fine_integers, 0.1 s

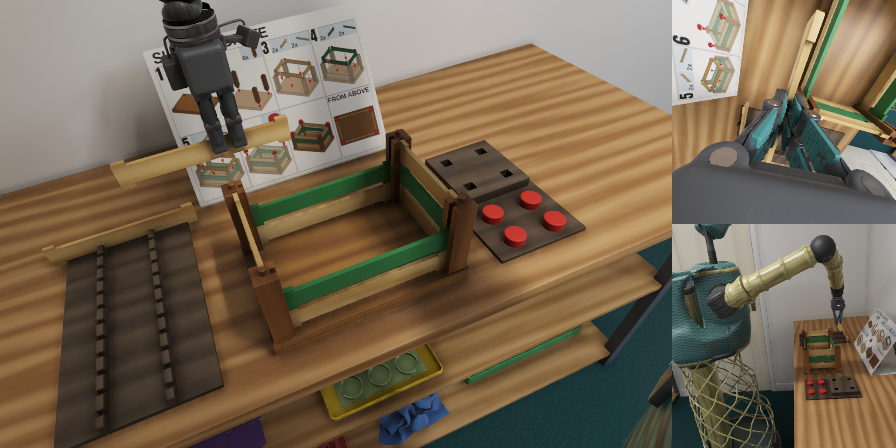R 760 -8 1017, 1 0 -100, -97 26 -1, 6. Base. Camera 213 162 1361, 60 -37 -71, -60 -79 -9
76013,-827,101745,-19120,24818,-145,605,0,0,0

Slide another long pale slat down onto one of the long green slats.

73138,-5439,101518,-19152,24897,-91,21,10,1,0
